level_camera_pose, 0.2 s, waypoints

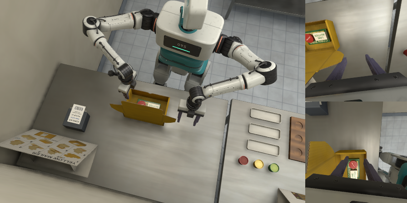R -128 1275 542, 0 100 0, 40 0 92, 61. L 189 1224 351, -5 98 -20, 97 0 -23, 75. Base. Camera 2272, 0 93 35, 100 0 0
R468819385500600500540500592061 L547806338495598480597500477075 B500500500

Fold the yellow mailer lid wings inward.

R451814387500600500581500559066
